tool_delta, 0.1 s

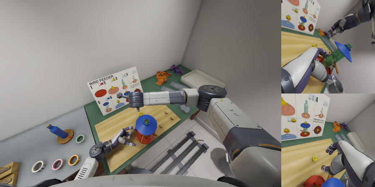R -3 538 381, -1 100 0, 32 1 95, 49, tips 15 15 124, 23 79 125, 6 78 125, -10 40 66, -21 39 59. L -40 619 206, 99 10 -7, -7 -1 -100, 78, tips 16 0 125, 24 -93 125, 7 -93 125, -10 -40 66, -22 -39 59. Base. Head -1 47. Camera 731, 0 73 68, 100 0 0

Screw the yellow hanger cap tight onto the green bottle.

R503516536500500532501t500500500i500500500r500500500l500500500 L500500500500500500501t500500500i500501500m500501500r500500500l501500499 B500500500 E501500
